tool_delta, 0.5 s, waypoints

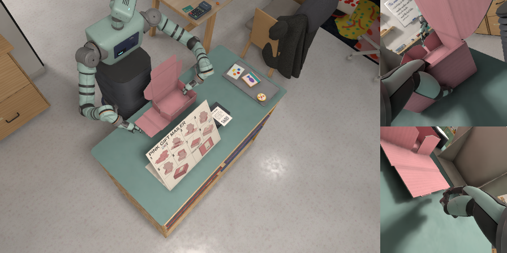R -259 1383 670, 8 100 -2, 95 -8 -31, 0, tips 27 66 80, 24 92 102, 5 34 54. L 43 1404 967, -27 96 4, 67 16 73, 3, tips 14 -31 104, 19 -46 104, 3 -47 103. Base. Camera 2239, 5 89 46, 100 -5 0

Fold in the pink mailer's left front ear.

R493495512502499508500t500500500i500500500m500501501 L500502500504501501497t503472485i498517491m501507497 B500500500
